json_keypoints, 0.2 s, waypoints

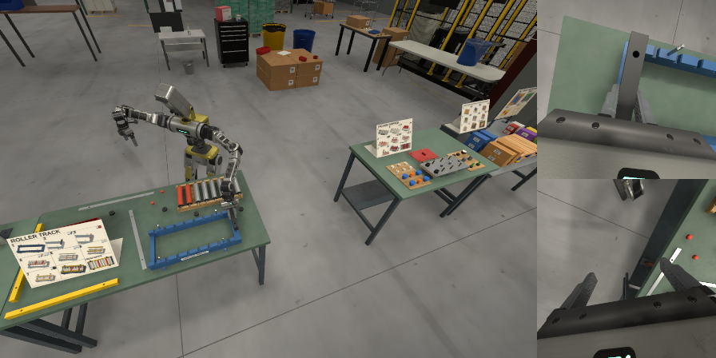R 330 -299 316, -1 0 -100, 26 97 0, 110. L 540 610 133, 33 27 -91, 65 -76 0, 26. Base. Camera 1254 1074 1314, -67 -22 -71, -35 94 3
{"right": {"points": [330.4, -299.7, 436.4, 313.0, -362.0, 316.2, 346.3, -236.4, 316.5]}, "left": {"points": [500.5, 576.9, 241.9, 554.4, 592.4, 133.3, 524.8, 627.1, 133.2]}, "base": [0.0, 0.0, 0.000]}

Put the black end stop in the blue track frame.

{"right": {"points": [330.3, -299.8, 436.4, 312.9, -362.2, 316.2, 346.2, -236.5, 316.5]}, "left": {"points": [500.4, 576.2, 237.4, 546.0, 601.4, 128.8, 532.9, 616.8, 128.8]}, "base": [-0.1, 0.0, 0.000]}
